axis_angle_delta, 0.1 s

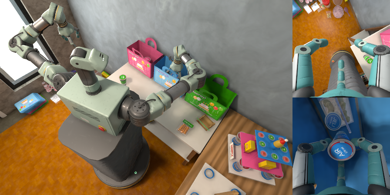R 590 -229 119, 0 0 -100, 42 -91 0, 52, tips 0 -34 146, 29 17 146, -30 17 146. L 371 470 373, 25 19 -95, 94 -27 19, 71, tips 0 44 146, 38 -22 147, -38 -22 146. Base. Camera -254 -392 1033, 51 25 -82, 43 -90 0

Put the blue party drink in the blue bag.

right position: 0.0 0.0 -2.9; rotation: 0.32 -0.93 0.17 0.2; gripper: 3.7; thumb: 0.0 0.4 -0.1; index: -0.7 -0.4 -0.2; middle: 0.7 -0.4 -0.2
left position: 0.0 0.0 0.0; gripper: 7.1; thumb: 0.0 0.0 0.0; index: 0.0 0.0 0.0; middle: 0.0 0.0 0.0
base: 0.0 0.0 0.0
